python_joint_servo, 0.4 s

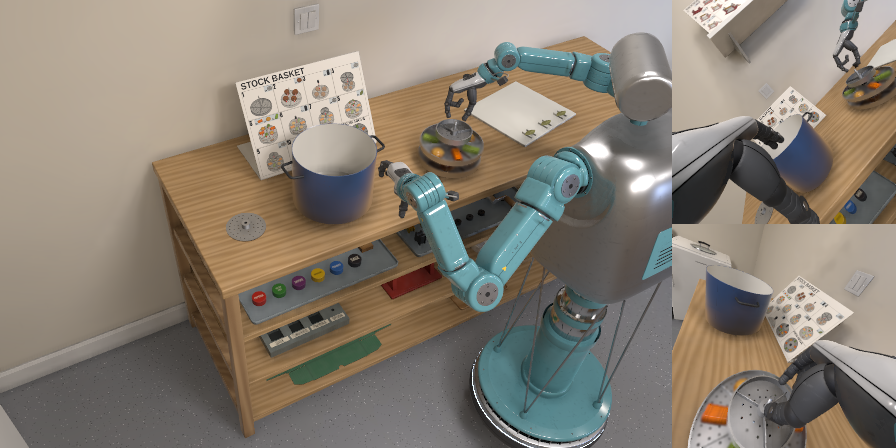R joints 94 6 -83 63 91 -54 14, 573 97 1014, -19 21 -96, 70 71 1, 19, tips 15 23 125, 15 71 126, 6 44 74. L joints -13 44 81 122 90 -97 -18, 292 520 1092, 34 -6 -94, -92 16 -34, 96, tips 15 12 123, 21 -106 124, 4 -106 125. Torso joints 297. Base. Camera -630 1244 2128, 61 -37 -70, -49 -87 3
right.servo_j([1.637, 0.107, -1.452, 1.100, 1.590, -0.939, 0.247])
right.gripper.move(0.019)
right.move_thumb(0.015, 0.023, 0.125)
right.move_index(0.015, 0.071, 0.126)
right.move_middle(0.006, 0.044, 0.074)
left.servo_j([-0.220, 0.767, 1.407, 2.127, 1.573, -1.687, -0.321])
left.gripper.move(0.096)
left.move_thumb(0.015, 0.012, 0.123)
left.move_index(0.021, -0.106, 0.124)
left.move_middle(0.004, -0.106, 0.125)
torso.move(0.297)
base.move(0.000, 0.000, 0.000)

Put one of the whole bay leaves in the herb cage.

right.servo_j([1.639, 0.108, -1.451, 1.104, 1.591, -0.943, 0.250])
right.move_index(0.015, 0.070, 0.126)
